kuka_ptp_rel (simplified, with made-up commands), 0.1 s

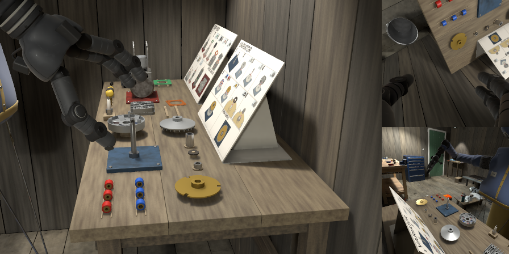R joints 93 87 -68 132 -68 2 64, 652 -422 265, 60 31 -74, 11 88 46, 123, tips 0 -73 177, 15 72 178, -15 72 178. Torso joints 570. Base. Camera 827 -1050 456, -9 94 -34, 100 9 0

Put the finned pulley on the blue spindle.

PTP_REL {A1 1.30, A2 -2.85, A3 -1.35, A4 -0.01, A5 -1.11, A6 -0.38, A7 -4.61}
GRIP(123.1)
SET_torso({t1 -1.2})
